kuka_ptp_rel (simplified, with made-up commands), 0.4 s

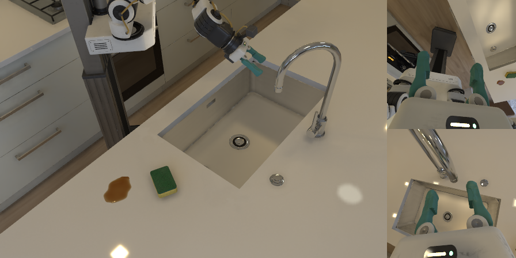R joints 4 57 -78 87 -72 -65 98, 492 -587 1257, 74 -26 -62, -33 -94 1, 50. L joints 11 42 76 62 138 -102 -130, 464 -38 1357, 0 0 -100, 0 -100 0, 72. Torso joints 818. Camera 277 -1438 1913, 1 68 -73, 100 -7 -5

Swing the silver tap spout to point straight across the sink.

R: PTP_REL {A1 5.10, A2 6.24, A3 5.81, A4 -10.85, A5 5.07, A6 6.38, A7 2.86}
R: GRIP(13.0)
